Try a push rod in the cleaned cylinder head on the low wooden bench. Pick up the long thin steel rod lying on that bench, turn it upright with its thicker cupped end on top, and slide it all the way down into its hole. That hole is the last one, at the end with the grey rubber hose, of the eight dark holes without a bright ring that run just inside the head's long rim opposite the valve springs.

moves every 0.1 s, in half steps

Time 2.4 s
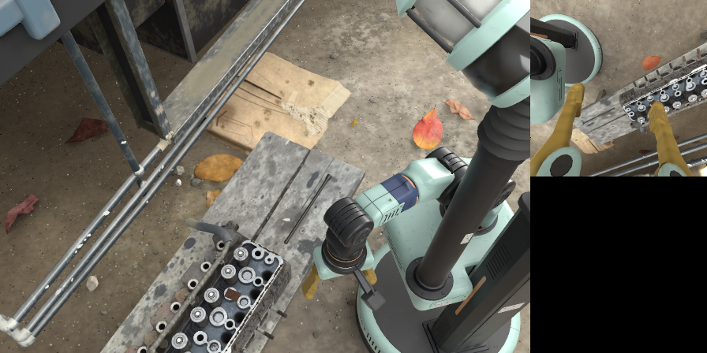C556 R513704328500600500402500478100e555659355

R500500500500500500460
R500504507500496500460
R498512518499488497460
R494522530499478494500
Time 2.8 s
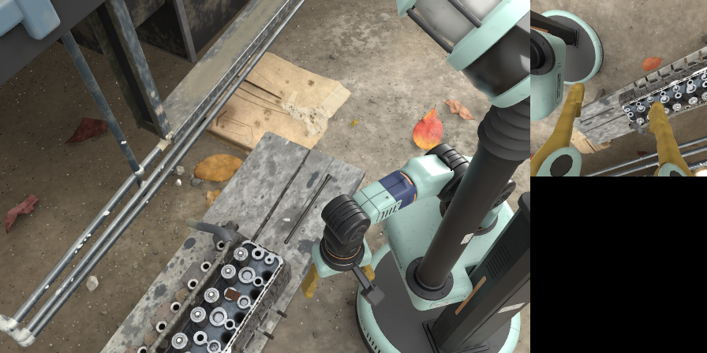C556 R513706331501600500404501472095e555658356

R492532540500470493500
R492536548501464496460
R491536552499462497469
R491536552498464496500
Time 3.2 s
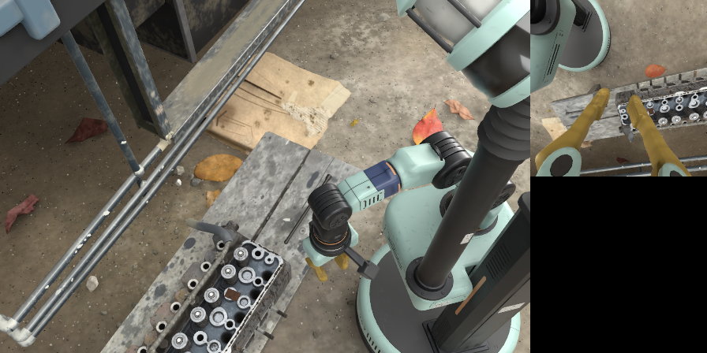C556 R511714341506600500415505448029e555657361

R492538550498464496500
R492538550499462497500
R494538552499462497500
R494538552499462497500
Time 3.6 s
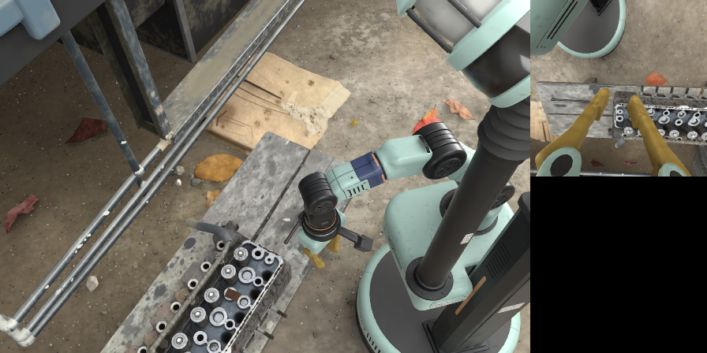C556 R509723352509600500432506427029e553657365

R493538553498464499500
R495540554498464499500
R496540553498462499500
R497540551498462499500
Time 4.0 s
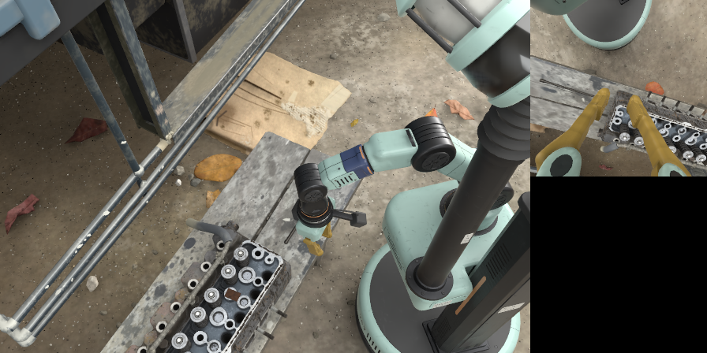C556 R508732363510599500455505411029e551658370

R496538553498462499500
R497538554497462501500
R498540552497464501500
R498540552497464501500
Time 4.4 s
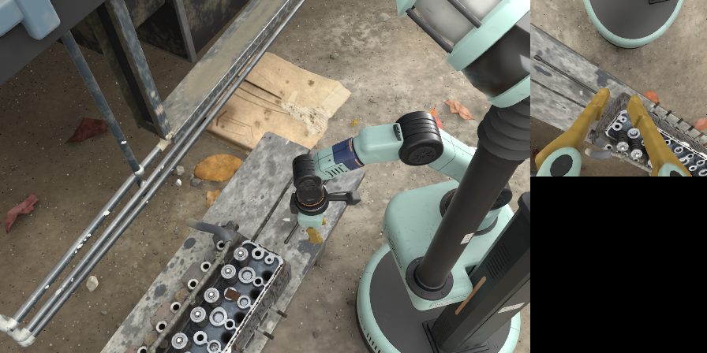C556 R507740375511599500481502402029e548660374

R498540552497462501500
R500540553499462502500
R500540553499462502500
R500540553499462502500
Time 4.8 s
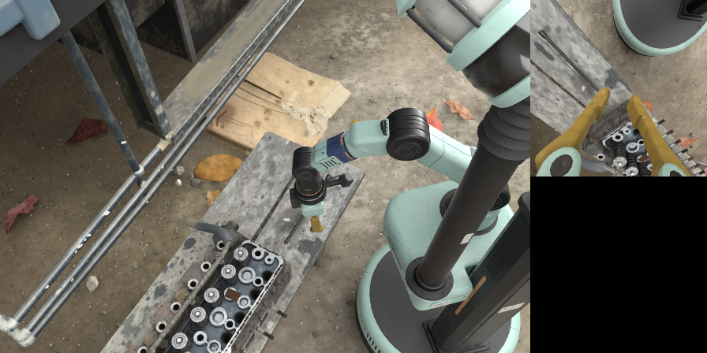C556 R507749386510599500510499400029e545664380

R498540552498464503500
R498540552498464503500
R500540553498462503500
R501540552498462503500
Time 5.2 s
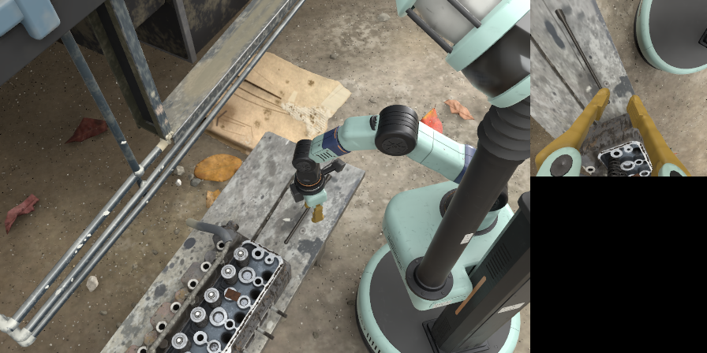C556 R507757396509600500533497406029e542669386

R501538552499462504500
R501538552499462504500
R501540552499464504500
R503540553499464504500
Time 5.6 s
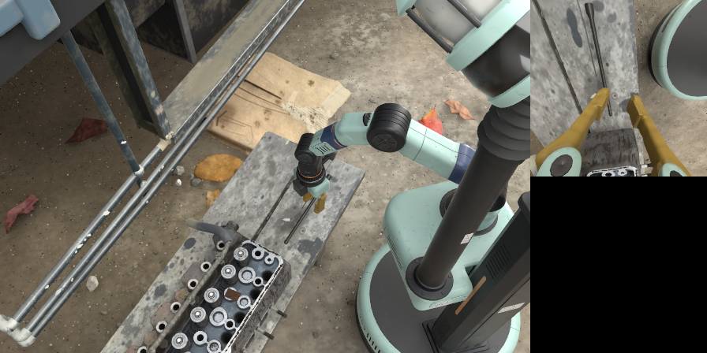C556 R507766407506600500558496419029e541675393

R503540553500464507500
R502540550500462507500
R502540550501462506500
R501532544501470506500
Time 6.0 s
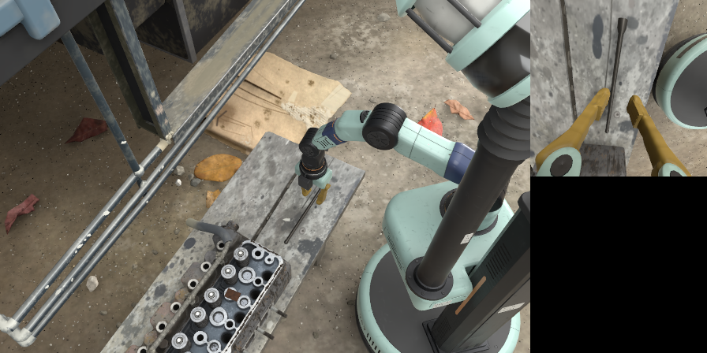C556 R508776420502600500580498440029e541682400

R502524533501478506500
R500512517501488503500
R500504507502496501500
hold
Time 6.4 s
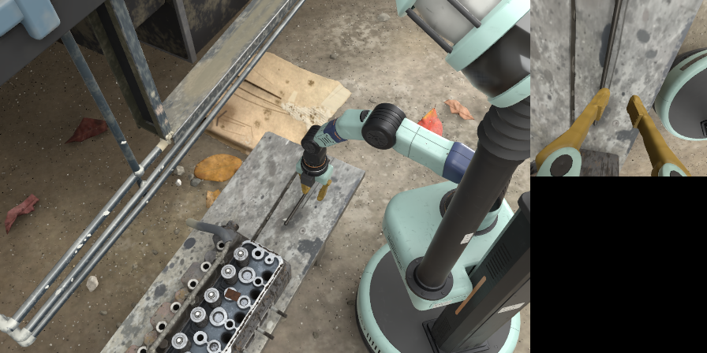C556 R508778423500600500584500446029e541686403

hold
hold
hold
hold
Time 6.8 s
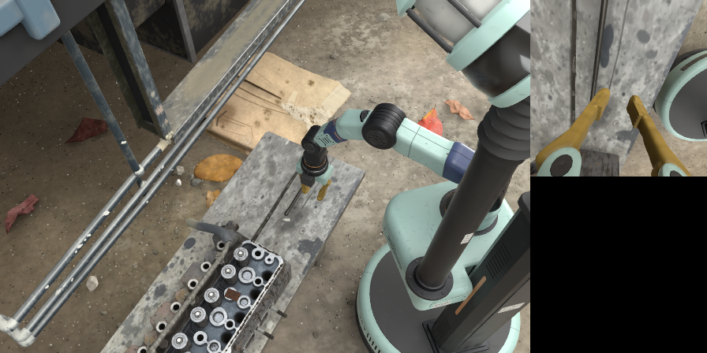C556 R508778423500600500584500446029e541685403

R500502510500498500500
R500504524502498501500
R501506544502498504500
R503508560504498505500
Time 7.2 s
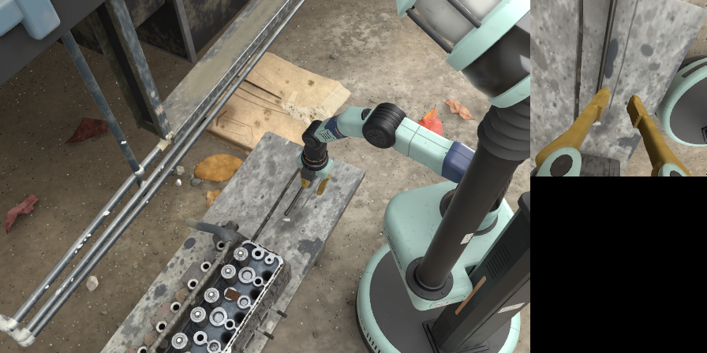C556 R509779430498600501585502448029e542688405

R503510567504498505500
R504512565504496505500
R503512553504498505500
R500514536505498503500
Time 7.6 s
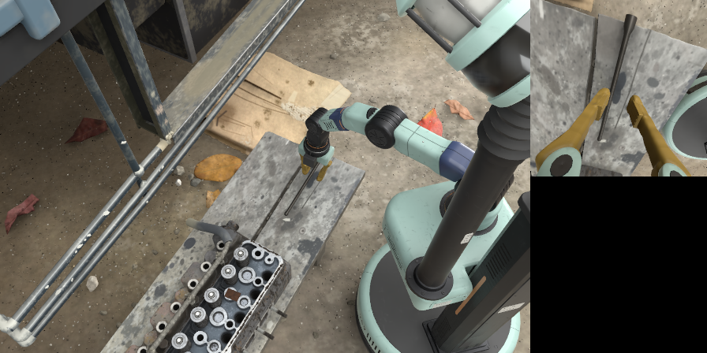C556 R509782442495600502586506449029e545696411

R499522519
R500532510502500501500
R499530504
R499522502
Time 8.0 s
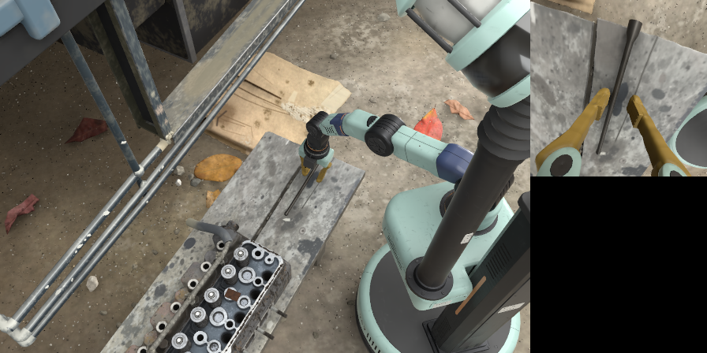C556 R509787444494600503586507449029e546704412

R500512500
R500508500
hold
hold
R500504500500500500471
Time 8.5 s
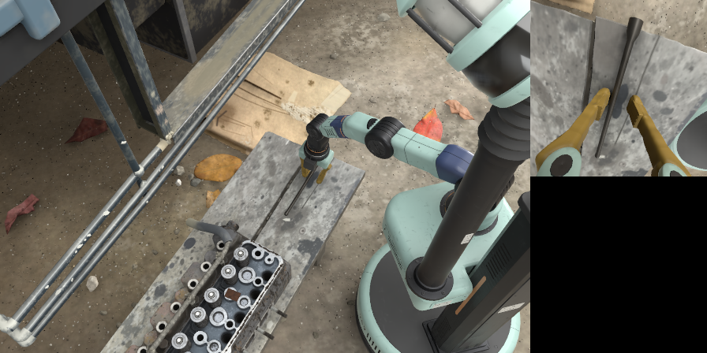C556 R509789444494600504586507449029e546706412

hold
hold
hold
hold
hold
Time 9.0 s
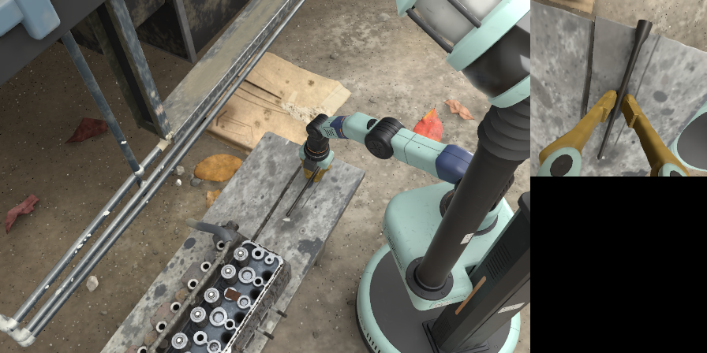C556 R509789444494600504586507449010e546706412

hold
hold
R501492491497506498500
R502484479493514493500
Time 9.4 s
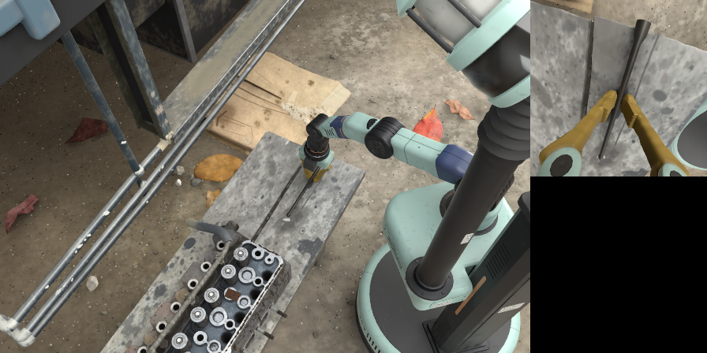C556 R509789444494600503586507449009e546705412

R505476467488522489500
R509476458485528487500
R508476464486524488500
R503486481
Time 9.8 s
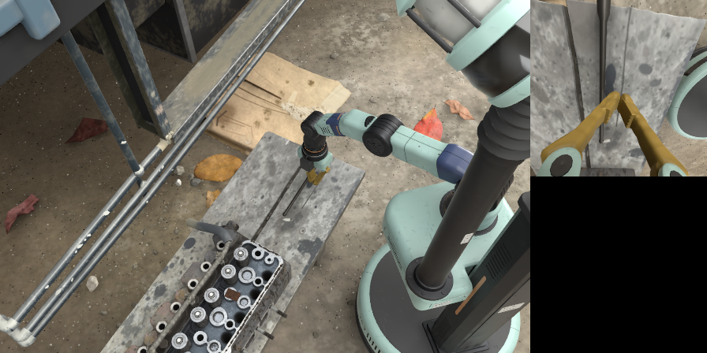C556 R510783436503600495575495434000e544702410

hold
hold
hold
R498500506502498501530
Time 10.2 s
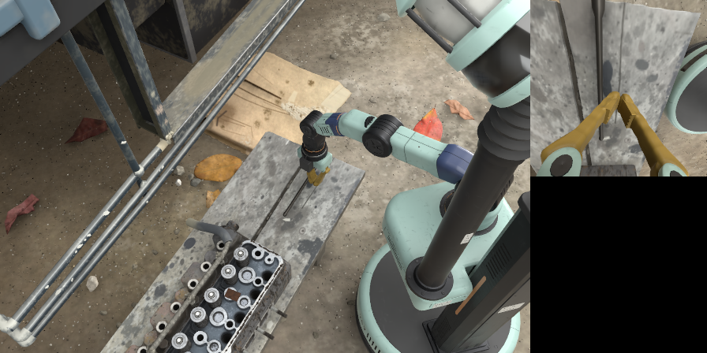C556 R510783435503600494574493433000e544702410

R497500512505494503500
R494500520507488507500
R492500526509484508500
R491500530510482510500
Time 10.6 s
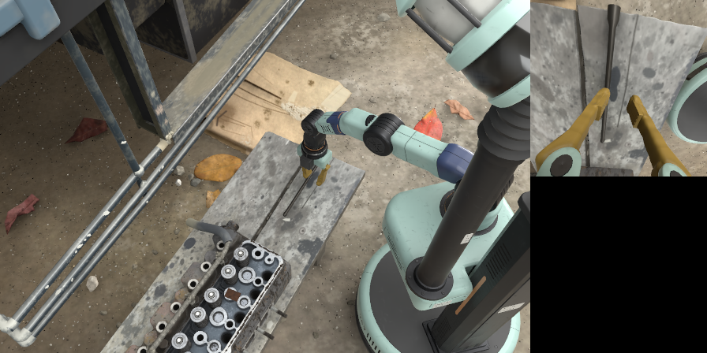C556 R509783438500600497578498438029e545702411

R491500530510484510500
R493500524509488508500
R496502517505492506500
R497514508504494505500
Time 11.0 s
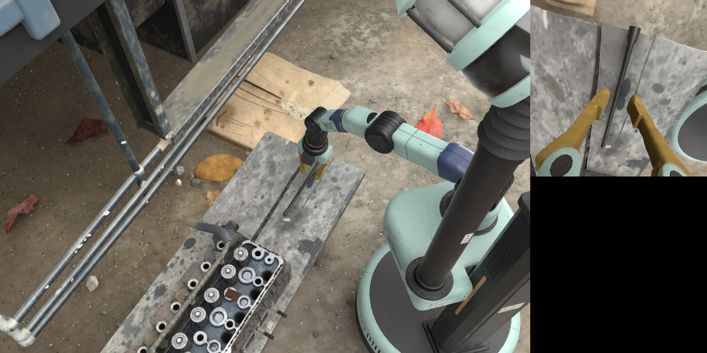C556 R508783444494600503584507447030e546701412

R498528503
R499530502
R500522500
R500514500
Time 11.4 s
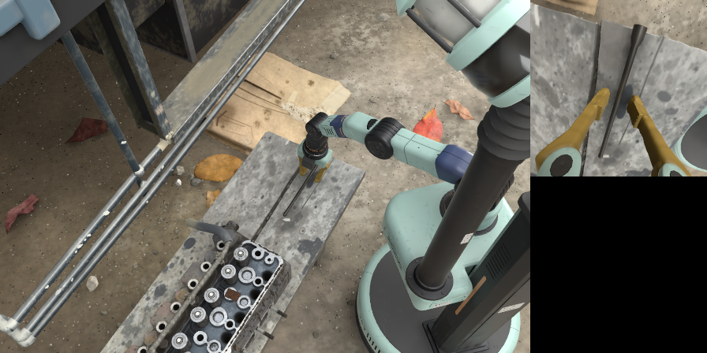C556 R508788445492600504585509448030e546707412

R500508500
hold
hold
R500508500500500500470
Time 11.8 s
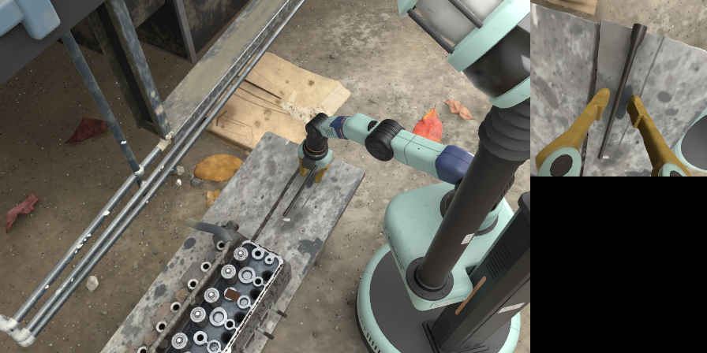C556 R508788445492600504585509448030e546708412

hold
hold
hold
hold
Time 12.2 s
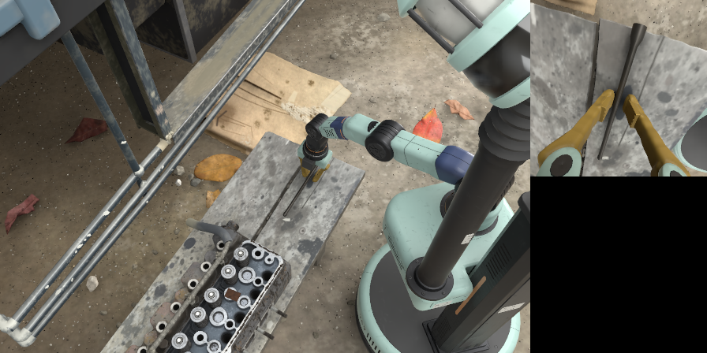C556 R508789445493600504585509448016e546708411

hold
hold
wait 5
R500498500
R500490500
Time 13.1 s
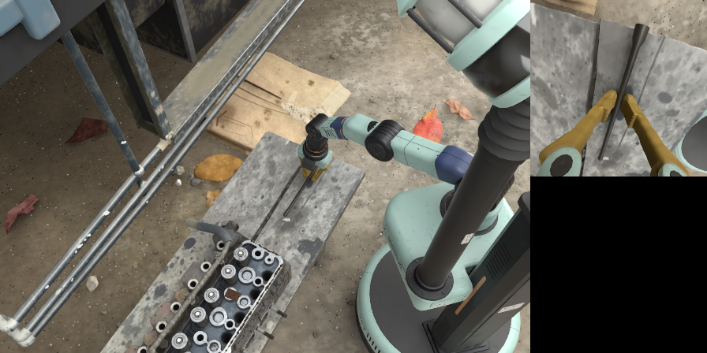C556 R508789445492600505585509448009e546708412

R500476500
R499468497498502499500
R503468481493514493500
R506474473491518489500
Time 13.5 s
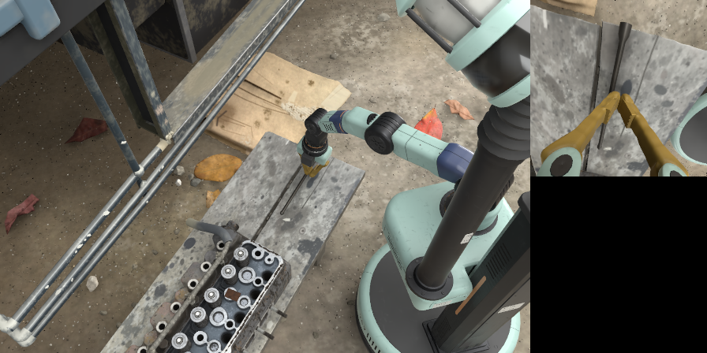C556 R508783443494600503583506445000e545701412

R504486483
hold
hold
hold
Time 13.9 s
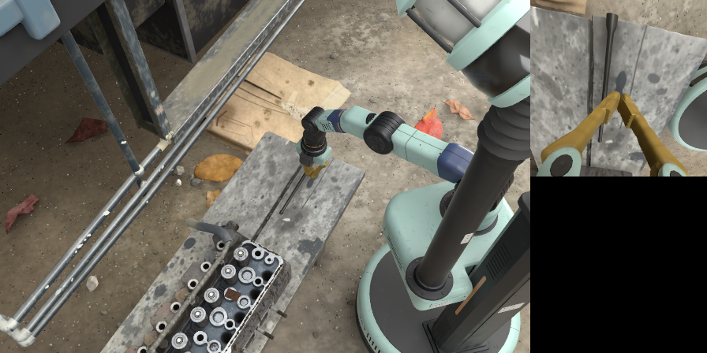C556 R508781441498600501581502441000e545700411

R499500502502500501525
R496500507502496504500
R489500512505492506500
R485502519508490510500
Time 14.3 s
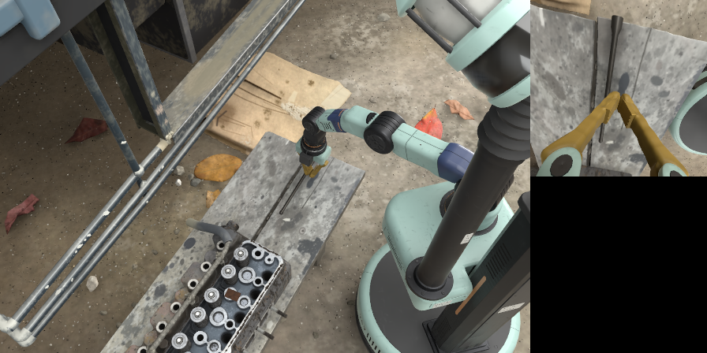C556 R507781442495600503582506443002e545700411

R482504519508488513500
R484508516508490510500
R488512514507492507500
R493518507504496505500
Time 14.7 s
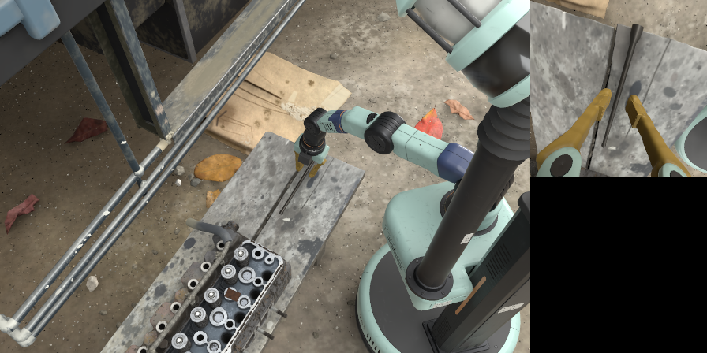C556 R504783446488599507586514450025e545702412

R498520503
R500520500
R500518500
R500514500
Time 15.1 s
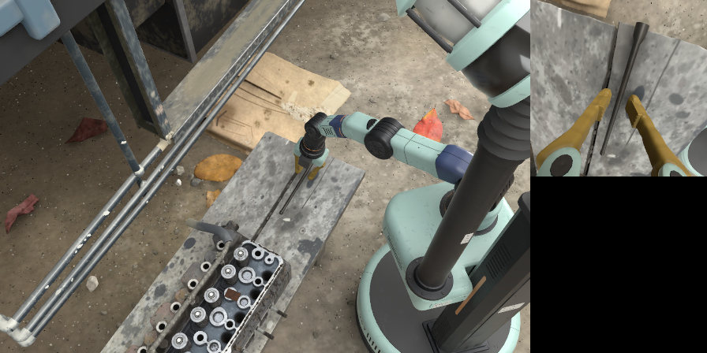C556 R504787446487599508586515451025e546707411

R500510500
hold
hold
R500502500500500500485
hold
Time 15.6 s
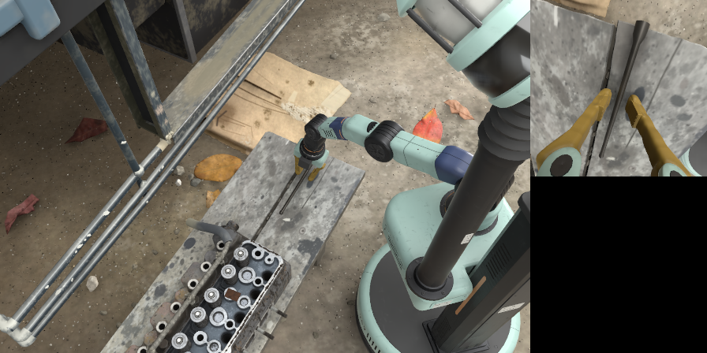C556 R504788446487599508586515451025e546708411

hold
hold
hold
R500500500
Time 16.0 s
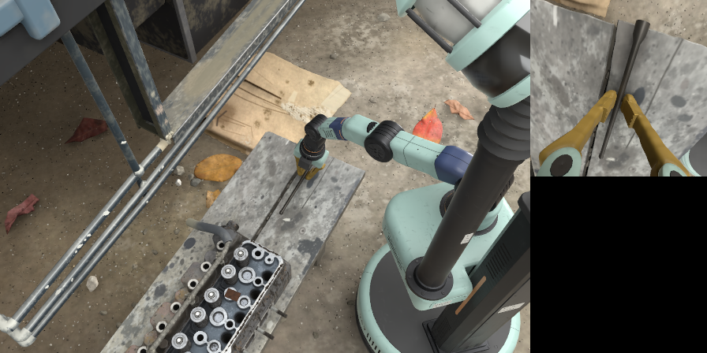C556 R504789446487599508586515451010e546708411

hold
R504500498
R508500496
R516500491498500499500
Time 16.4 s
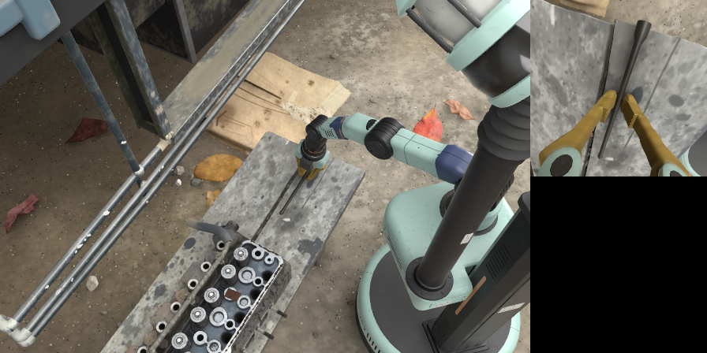C556 R505789446487599508586515451010e546706411

R525500485498500496500
R533500479497500493500
R541500475497500493500
R547500469495502494500
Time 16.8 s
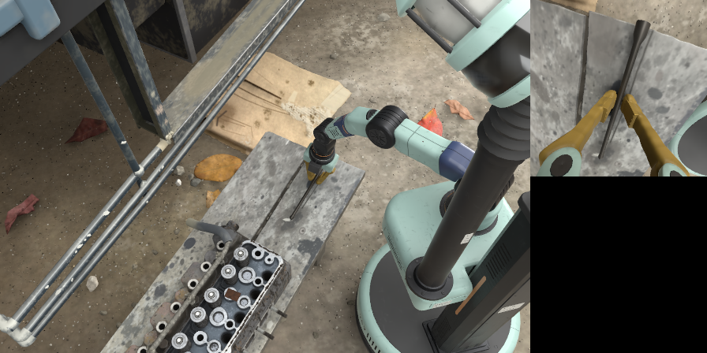C556 R511789442490599506586512450010e546697412

R552500465495502494500
R554500467
R554500467498500496500
R550502469
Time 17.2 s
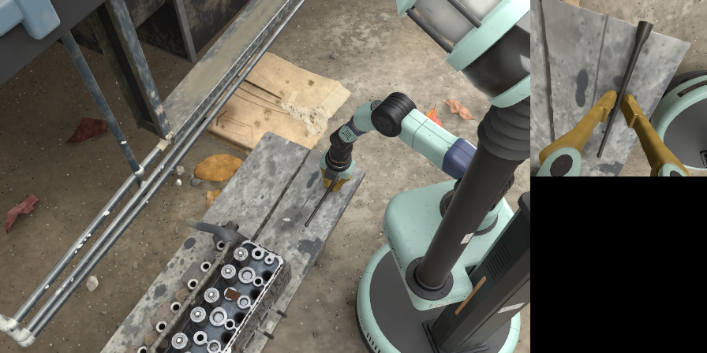C556 R523789434493600504586509449010e548688412

R546502471
R541502475
R535500478
R526500484
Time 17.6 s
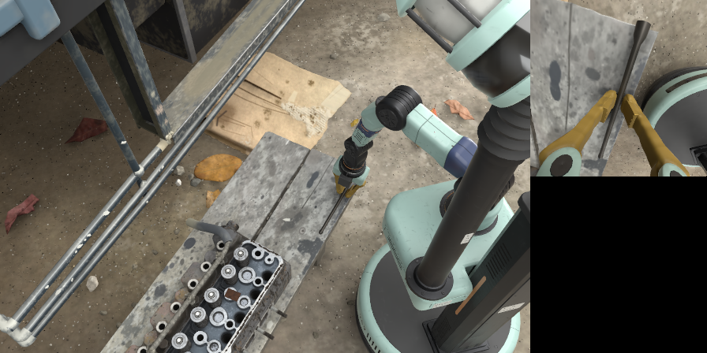C556 R531789429493600504586508449010e550683413

R518502488
R512504493
R507506497
R503508499
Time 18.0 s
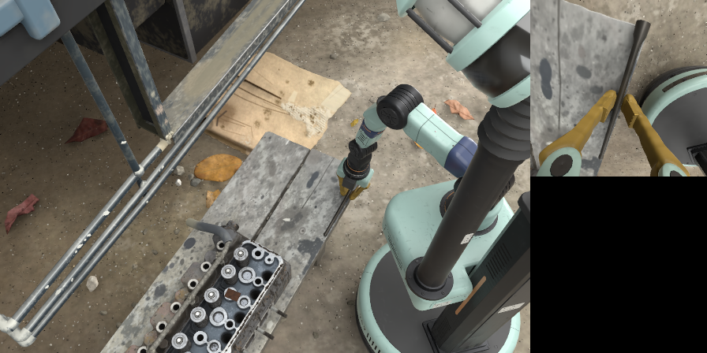C556 R533789428493600504586508449011e550683413

R500508500
hold
hold
R500504500500500500495
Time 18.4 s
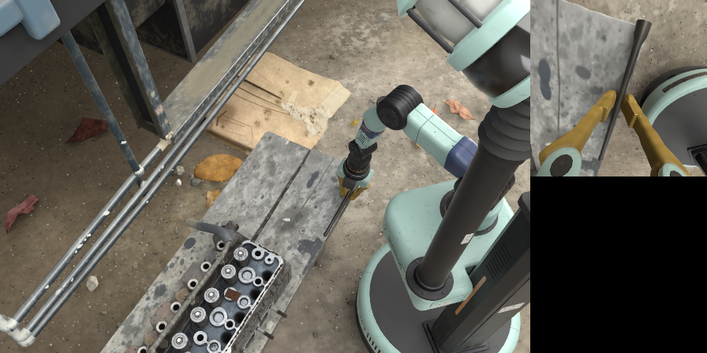C556 R533790428493600504586508449011e550683413

R500504500500500500495
R500504500500500500495
hold
hold
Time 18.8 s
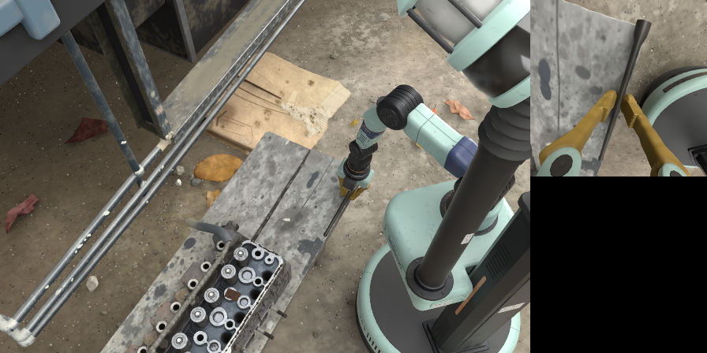C556 R534790428493600504586508449010e550683413

hold
hold
hold
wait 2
R500498500
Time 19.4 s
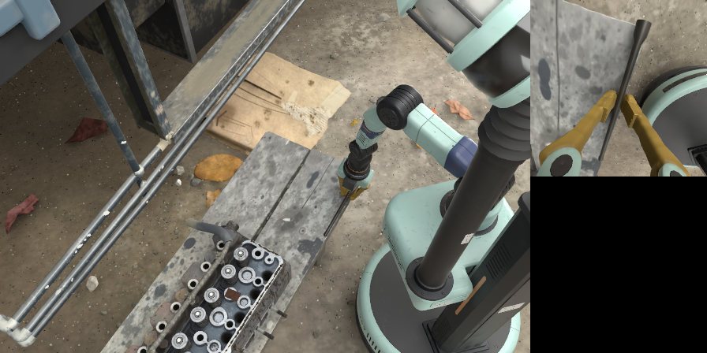C556 R534790428493600504586508449009e550683413

R497494501
R493490503
R487488508
R482486512
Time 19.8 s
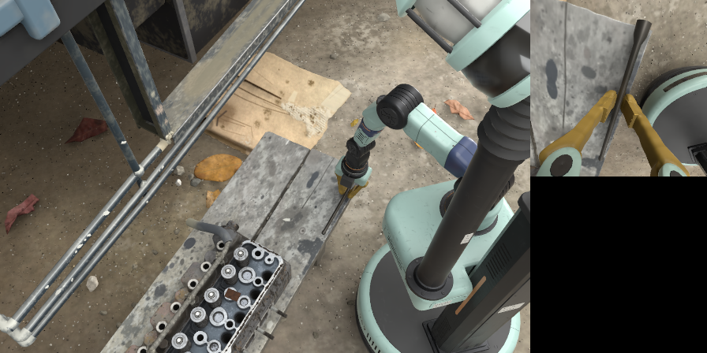C556 R532788429493600504586508449009e550682413

R478482514
R482480512
R486480510
R491486506
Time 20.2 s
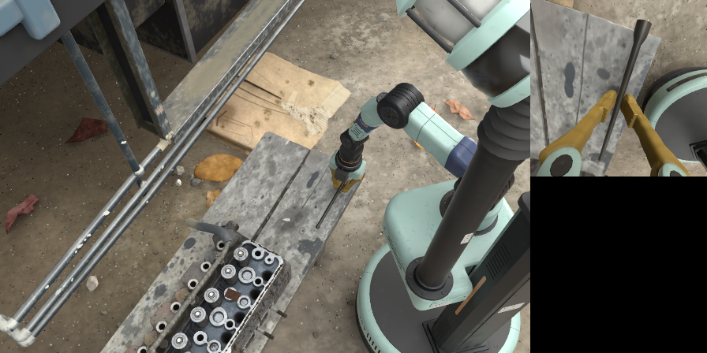C556 R528784431493600504586508449009e550681412

hold
hold
hold
R497492491497506498500
R495484479491514496500
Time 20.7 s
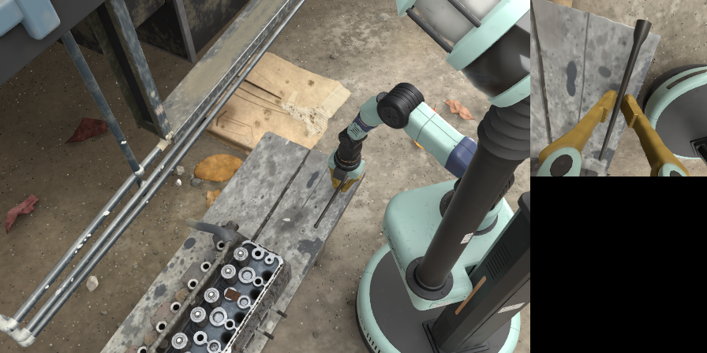C556 R528782430494600503584506446009e550680411

R491478470487522494500
R489474463484530492500
R488474461482532490500
R489476459481532492500
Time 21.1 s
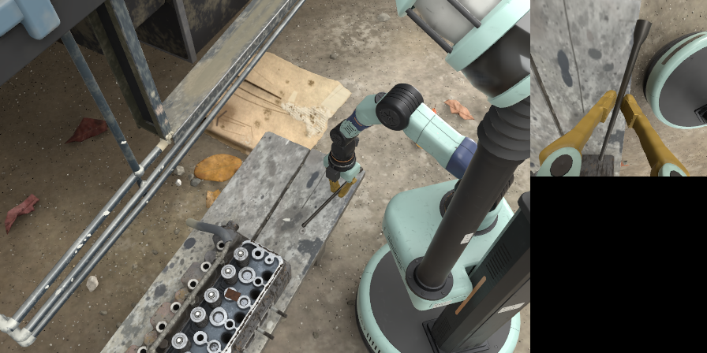C556 R525777422500600492571494429009e548677408

R486478459482532495500
R486480459480534494500
R486482459480534494500
R484482460480532494500
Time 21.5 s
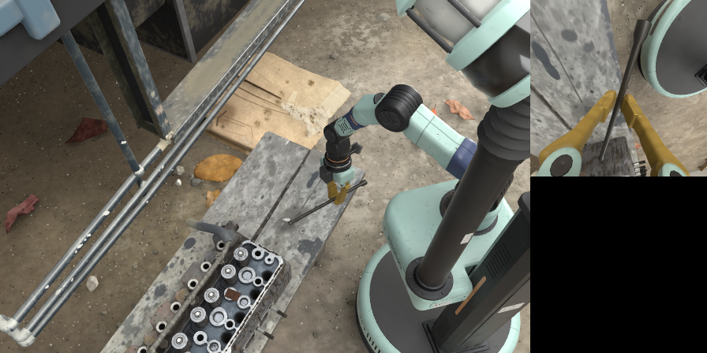C556 R522773413501598479551481416009e547676406

R482482459481532492500
R482482459480532491500
R484480460478530493500
R484480460478530493500
